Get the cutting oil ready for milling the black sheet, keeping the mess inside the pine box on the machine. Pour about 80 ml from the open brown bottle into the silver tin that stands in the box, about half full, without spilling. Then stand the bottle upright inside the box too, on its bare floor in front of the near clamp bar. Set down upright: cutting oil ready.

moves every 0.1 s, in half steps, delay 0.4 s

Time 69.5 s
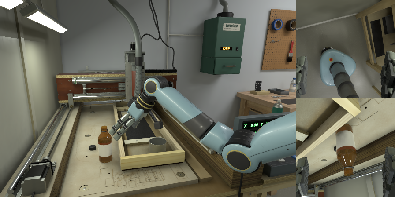C514 R482577419450583524451495413104e570565365 L481520230473593525506476597104e512483140

hold
R501500498
hold
R500502500
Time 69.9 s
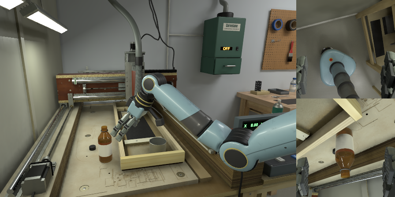C514 R483577418454586523455500411104e567564365 L481520230473593525506476597104e512483140

R495510506501498503500
R487520514502494505500
R475536524504492511500
R463546531507490514495
R452550535506490516500
R445544536507492514490
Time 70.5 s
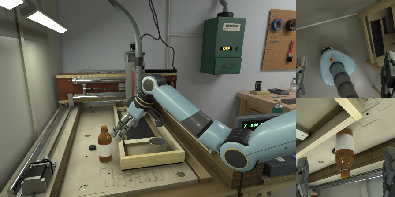C514 R482578418453585523456500410104e567564365 L481520230473593525506476597104e512483140

R441536532506496512500
R441530525505500509492
R446526521
R455524521502502505496
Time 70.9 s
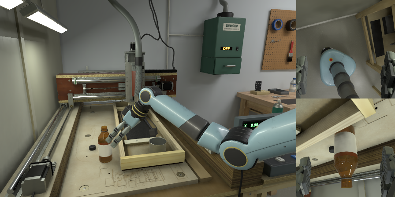C514 R474587424444580522462499407097e568564366 L481520230473593525506476597104e512483140

R464518516
R472514511501500503500
R481506507
R491504505
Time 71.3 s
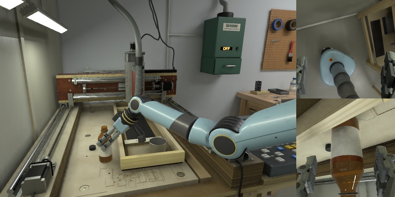C514 R462594429441577523463500407084e560556367 L481520230473593525506476597104e512483140

hold
R500500500
R500498500500500500469
hold
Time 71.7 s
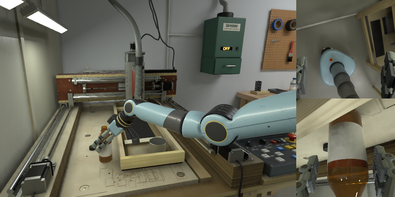C514 R458597431439576524463500407082e554548368 L481520230473593525506476597104e512483140

hold
hold
hold
hold
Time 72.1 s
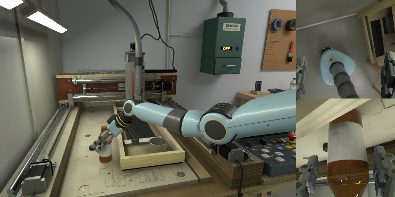C514 R457597431439576524463500407079e554547368 L481520230473593525506476597104e512483140

hold
R500498500500500500496
hold
hold
